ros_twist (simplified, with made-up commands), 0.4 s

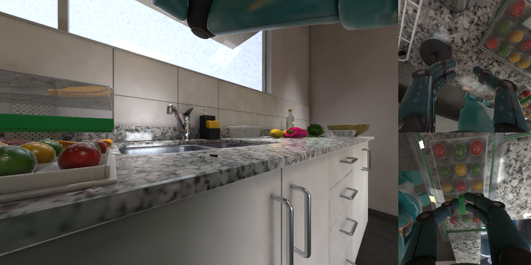R 370 77 266, 0 1 -100, 100 -4 0, 7, tips 0 -17 145, 12 7 147, -12 7 146. L 409 454 270, 0 0 -100, 48 -88 0, 31, tips 0 24 146, 12 -23 147, -12 -23 146. Base. Head -34 0. Camera 165 -51 212, 83 -56 0, -56 -83 0

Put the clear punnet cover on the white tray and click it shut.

right_twist: {linear: {x: -0.001, y: 0.002, z: -0.020}, angular: {x: 0.00, y: 0.00, z: 0.00}}
right_gripper: {position: 0.000}
right_thumb: {thumb_x: 0.000, thumb_y: 0.000, thumb_z: 0.000}
right_index: {index_x: 0.000, index_y: 0.000, index_z: 0.000}
right_middle: {middle_x: 0.000, middle_y: 0.000, middle_z: 0.000}
left_twist: {linear: {x: 0.000, y: 0.000, z: 0.000}, angular: {x: 0.00, y: 0.00, z: 0.00}}
left_gripper: {position: 0.030}
left_thumb: {thumb_x: 0.000, thumb_y: 0.000, thumb_z: 0.000}
left_index: {index_x: 0.000, index_y: 0.000, index_z: 0.000}
left_middle: {middle_x: 0.000, middle_y: 0.000, middle_z: 0.000}
cmd_vel: {linear: {x: 0.000, y: 0.000}, angular: {z: 0.000}}
head: {pan: 0.00, tilt: 0.00}
